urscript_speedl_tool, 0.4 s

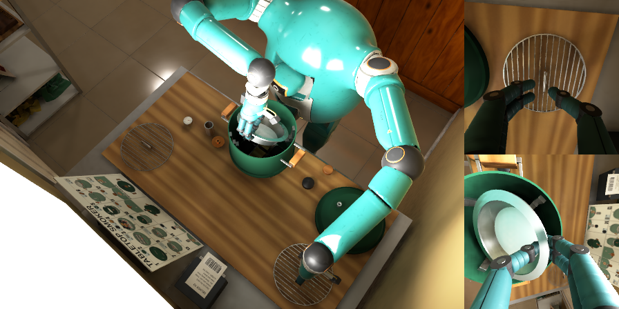R -5 957 522, -13 97 -18, -63 -22 -75, 0, tips 0 -7 145, 12 6 146, -12 6 146. L 155 1150 150, 0 100 0, -63 1 -78, 20, tips 0 19 146, 12 -18 147, -12 -18 147. Base. Camera 2087, -6 90 42, 100 6 0

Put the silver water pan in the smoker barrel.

speedl(in_tool([0.002, -0.005, 0.026, 0.00, -0.03, 0.02]), a=5) # right
rq_move(255) # right
set_thumb([0.000, 0.000, 0.000]) # right
set_index([0.000, 0.000, 0.000]) # right
set_middle([0.000, 0.000, 0.000]) # right
speedl(in_tool([0.000, 0.000, 0.000, 0.00, 0.00, 0.00]), a=5) # left
rq_move(215) # left
set_thumb([0.000, 0.000, 0.000]) # left
set_index([0.000, 0.000, 0.000]) # left
set_middle([0.000, 0.000, 0.000]) # left
set_base([0.000, 0.000, 0.000])
